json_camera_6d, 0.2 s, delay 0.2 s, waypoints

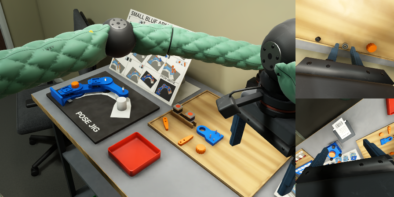R 194 109 477, -1 82 58, -42 -53 74, 110. L 399 51 996, -1 82 58, -68 -43 60, 36. Base. Camera 663, 1 -81 -58
{"right": {"position": [0.194, 0.109, 0.477], "rotation": [-0.909, 0.236, -0.343, -0.416, -0.528, 0.740], "gripper": 0.110}, "left": {"position": [0.399, 0.051, 0.996], "rotation": [-0.735, 0.387, -0.557, -0.678, -0.430, 0.595], "gripper": 0.036}, "base": [0.000, 0.000, 0.000]}

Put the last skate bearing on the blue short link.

{"right": {"position": [0.194, 0.110, 0.476], "rotation": [-0.907, 0.239, -0.347, -0.422, -0.526, 0.739], "gripper": 0.110}, "left": {"position": [0.397, 0.051, 0.996], "rotation": [-0.745, 0.380, -0.549, -0.667, -0.435, 0.605], "gripper": 0.036}, "base": [0.000, 0.000, -0.001]}
